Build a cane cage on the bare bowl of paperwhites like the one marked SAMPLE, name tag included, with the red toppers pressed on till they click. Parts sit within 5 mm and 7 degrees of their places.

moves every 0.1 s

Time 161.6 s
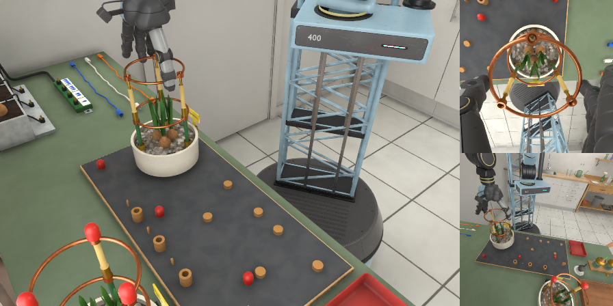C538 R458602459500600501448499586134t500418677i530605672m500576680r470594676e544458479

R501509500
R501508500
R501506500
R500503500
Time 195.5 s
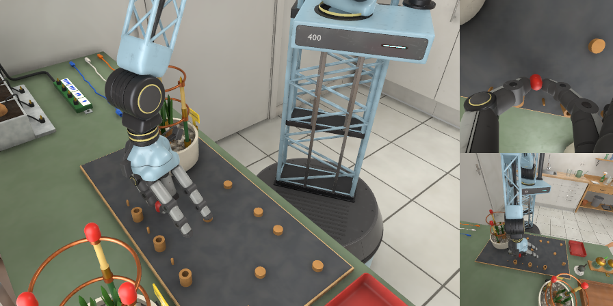C538 R461657406504600496578495438011t500481675i530619662m500516678r470619661e499497464

R507465507500498500500t500541475i500492506m500442454r500492506
R512461510i500492506r500492506
R515456514500498500500t500539476i500492505r500492505
R516453516500497499500i500492505r500492505
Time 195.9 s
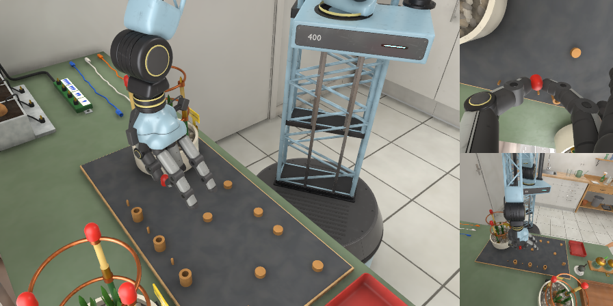C538 R466640411503600496580495440011t500482675i530609669m500516678r470610668e506484471

R516451516500497499500i500492505r500492505
R517451516501497499500i500492505r500492505
R516452518501497499500i500492505m500441453r500492505
R515452519501497499500i500494503r500492504
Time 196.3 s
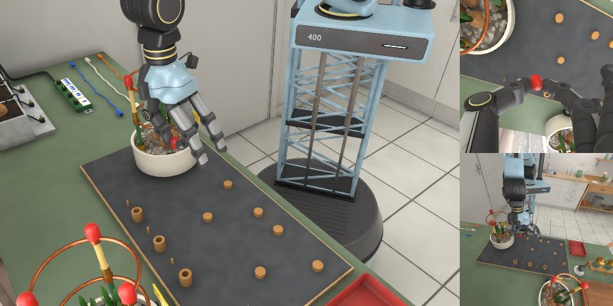C538 R472620419504600496583495444011t500482675i530600674m500516678r470601674e517469483

R513453522501497500500
R511454525500497500500
R509458529500497499500i500498501m500441454r500497501
R504463532501497499500
